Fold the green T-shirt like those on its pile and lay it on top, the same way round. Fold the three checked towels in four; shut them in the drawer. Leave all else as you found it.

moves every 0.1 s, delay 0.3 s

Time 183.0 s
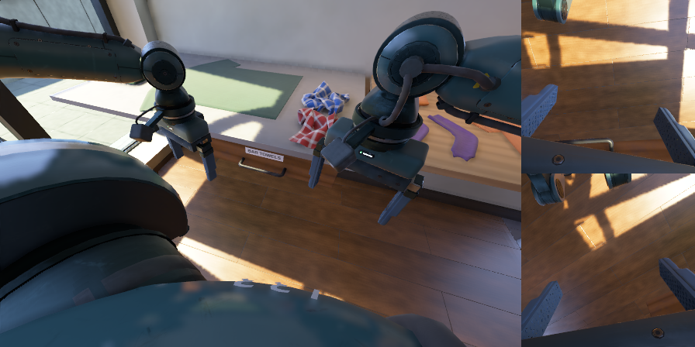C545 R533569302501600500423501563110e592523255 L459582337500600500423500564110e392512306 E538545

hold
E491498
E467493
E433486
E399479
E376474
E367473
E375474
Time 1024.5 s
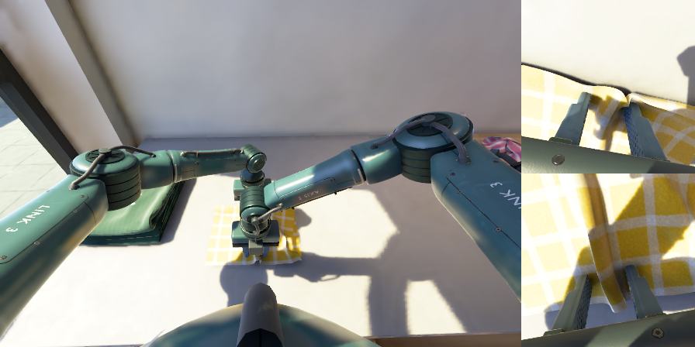C542 R494634318500600504600500502040e560542311 L493634352499600497600501502039e435557312 E500541

hold
R500504499499500500494 L499504500500500500494
hold
hold
hold
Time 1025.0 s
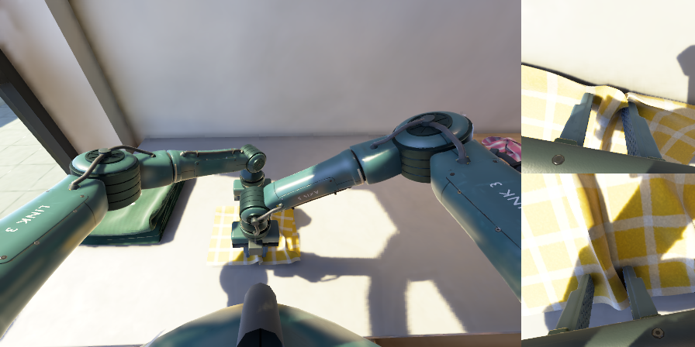C542 R494634318500600504600500502034e560542311 L493634352500600497600501502034e435557312 E500541

R500504500500500500494 L499504500499500500494
hold
hold
hold
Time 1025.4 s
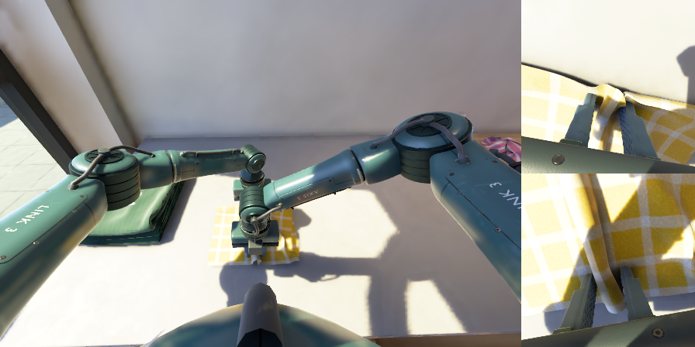C542 R493634318500600504600500502023e559542311 L493634352500600497600500502022e435557312 E500541

R500504500500500500494 L500505500500500500494
hold
hold
R501504499 L499504499
R501504499500500500493 L499504499499500500494
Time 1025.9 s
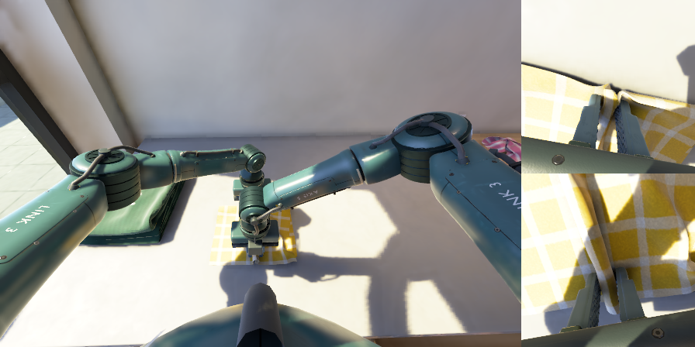C542 R493634318500600504600500502018e559542311 L493634352500600497600500502017e435557312 E500541

hold
L500504500
R501504499499500500500
R501504499499500500493 L500504500500500500496
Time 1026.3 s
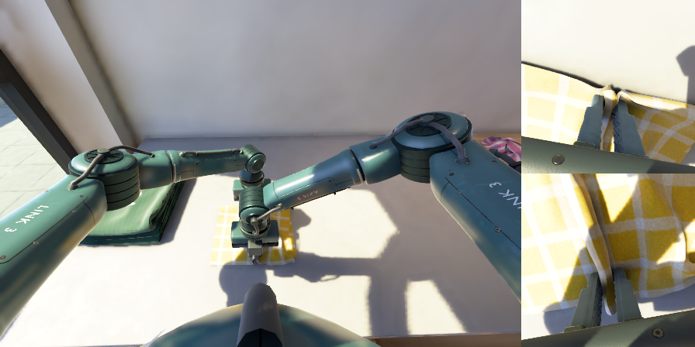C542 R493634318500600504600500502014e559542311 L493634352500600497600500502012e435557312 E500541

hold
R501504499
hold
R501504499500500500494 L499505500
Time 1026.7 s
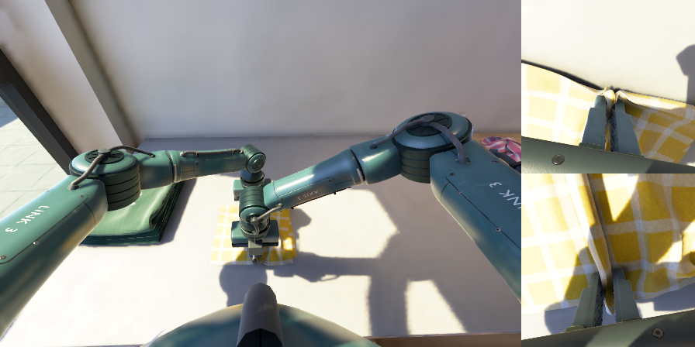C542 R493634318500600504600500502013e559542311 L493634352500600497600500502007e435557312 E500541

hold
L499504500
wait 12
R501505499
L499505500
R501504499
L499504500
hold
hold
hold
hold
hold
hold
hold
hold
hold
hold
R501505499
hold
R501504499
L499505500
hold
L499504500
hold
hold
hold
hold
hold
hold
hold
R501505499
hold
R501504499
L499505500
hold
L499504500
hold
hold
hold
hold
R501498499 L499497500
R501490499 L499489500
R500478500499500500500 L500476501500500500495
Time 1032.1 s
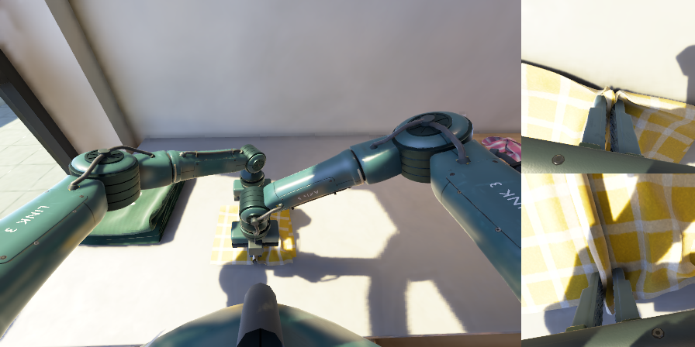C542 R493634318500600505600500502013e560542311 L493634352500600497600500502007e435557312 E500541

R500469500 L500467500
R500466501499501500500 L500464500
R501466501 L500465499
R501464501499497500500 L500463500499498500500e495479501
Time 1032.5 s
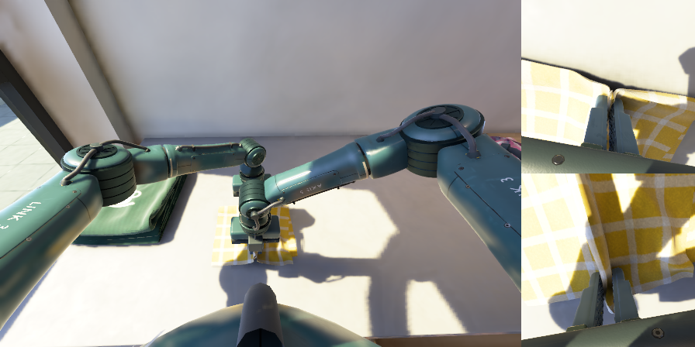C542 R493626318500600504600500502012e562538310 L493626352500600497600500502004e433552312 E500541

R502462501500494500500 L498461500499495500500e495478501
R503460501500493500500e504488497 L496459499500492500500e492478500
R504461501500492499500e510477494 L496461499500492500500e491480500
R506467501500492500500 L495466500500492500500e494483499
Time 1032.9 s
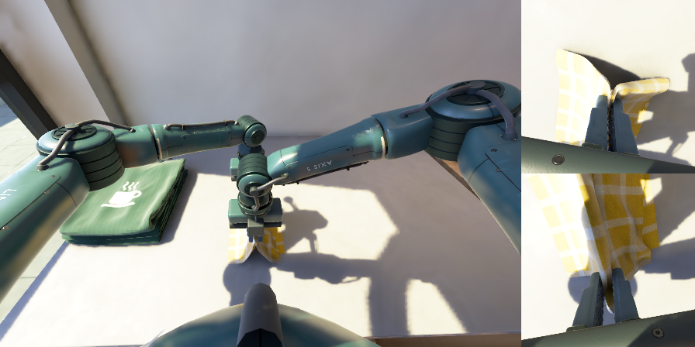C542 R494612318500600503600500504012e564531309 L492612351500600496600500504004e431546312 E500541

R507474501500491500500 L494474499499491499500e492486498
R507483501500490499500 L494483499500490499500
R506489503501488499500 L494490500500488499500
R506494503502487498495 L493494499500487498500
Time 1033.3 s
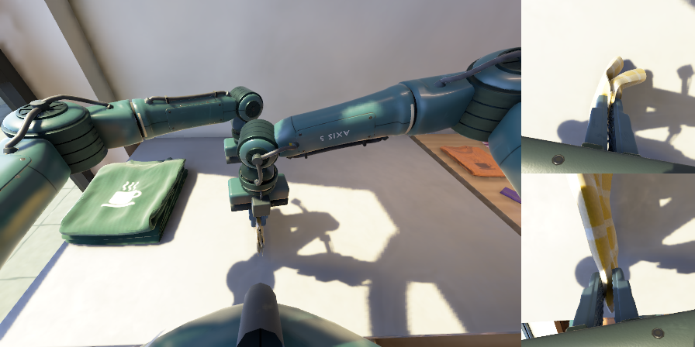C542 R496597318499600503599500516012e568522307 L490597351500600497599500516004e428538312 E500541

R506495504502487498495 L493494499501487498500
R506495504502487498500 L492495499501487498500
R507495505502487499500 L492495498501486498500
R508496506502487499500 L491496498500486498500
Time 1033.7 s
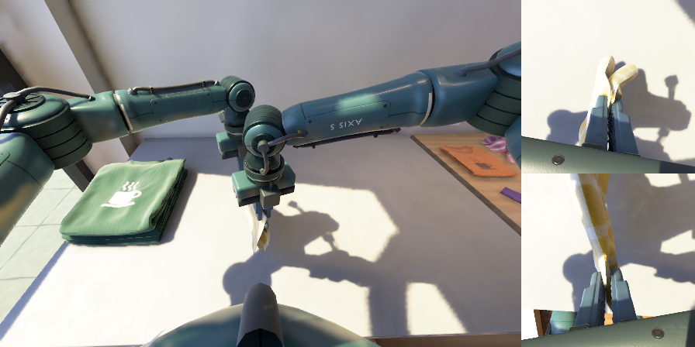C542 R499593319501600505594498533009e571520306 L488592351503600497595498533004e423535311 E500541

R508497507502487498500 L492496498500487498500
R507498507502487498500 L493497498501487498500
R506498506501487498490 L493498498501487498500
R507498506501487499500 L495499497501487498500
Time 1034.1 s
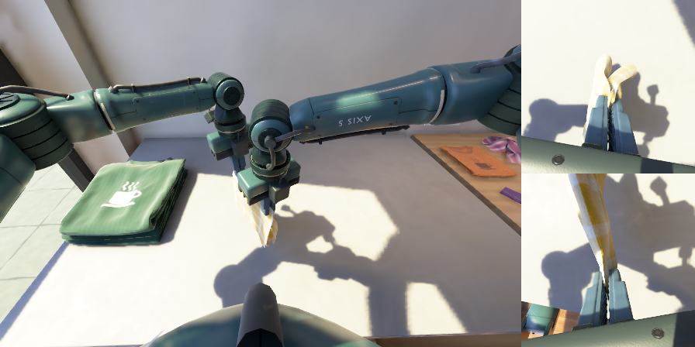C542 R502590322502600508585494552005e574519305 L484590350507600499585494552004e417534309 E500541

R507499507502487499500 L496499497501487498500
R507500507503487499500 L497499497501487498500e491496496
R506500506502486498500 L498500498501487498500
R505500507502486499500 L499500497502486499500
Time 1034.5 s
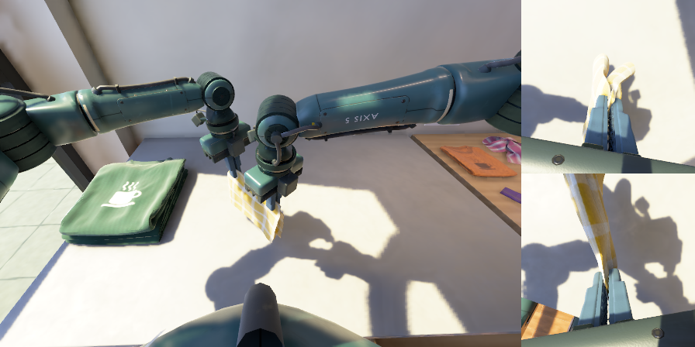C542 R505590324502599510575492566004e576519304 L482590349510600502575491566004e413534308 E500541

R505500507503487499500 L499500497502486499500
R505500507503487500500 L499500496502487499500
R505500507503487500500 L499500496502487499500
R505500508502487499500 L499499496502487500500
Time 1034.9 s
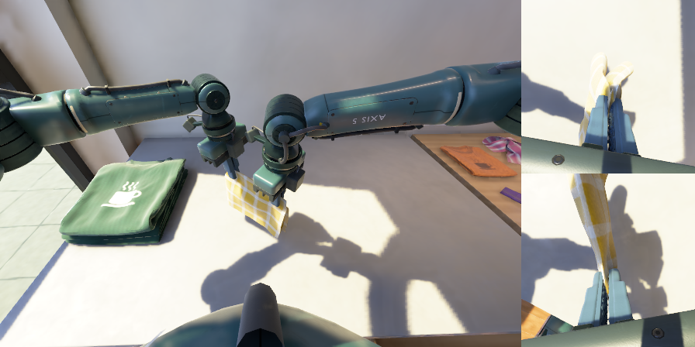C542 R507590327502599514561488579004e578520303 L481589348511599507560488579004e410533307 E500541

R505500508502486499500 L499500495502487499500
R505500509503487499500 L499500494502487499500
R505500509503487500500 L499500494502487499500
R505500508502487500500 L499500494502487500500
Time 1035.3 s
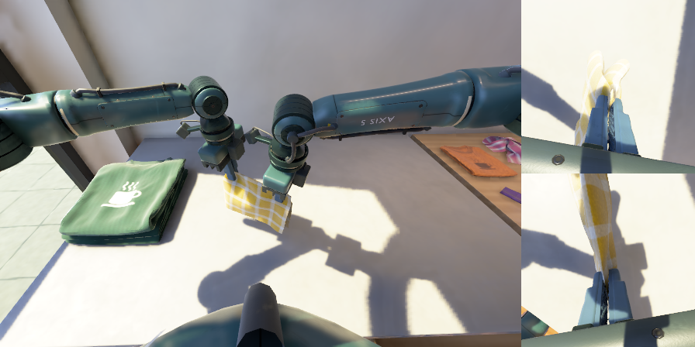C542 R509590330500598517544485588004e581521303 L481589346510599512544485588004e407532306 E500541

R505500509502486500500 L499501494502487500500e498493498
R504500510503486499500 L499500494502486499500e498494498
R504500509503487499500e504499498 L500499493502487499500
R503501508502489499500 L500500493502488499500
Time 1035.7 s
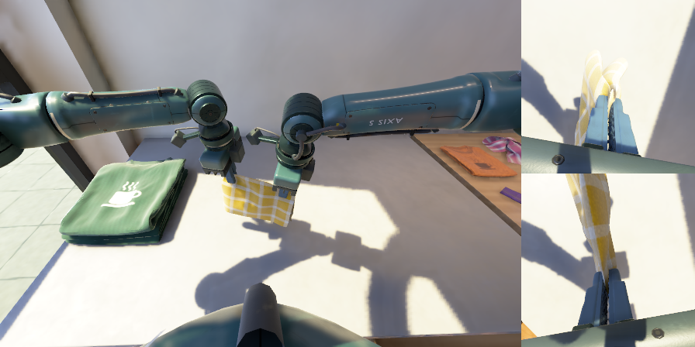C542 R512589334496598521524481595004e585522301 L480589343509598518524481595004e406531305 E500541

R503500508502490500500 L500500494502490500500
R503501506502492500500 L500501496501492500500
R502500504501494500500 L500500497501494500500
R501500502
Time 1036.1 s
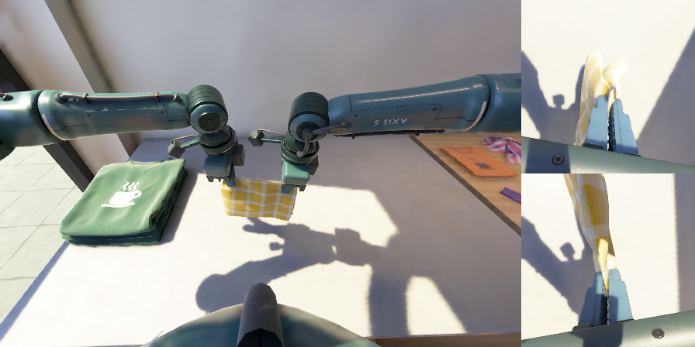C542 R513590337494597523509478597004e587522301 L480590341507597522509477597004e405530304 E500541

hold
hold
hold
hold
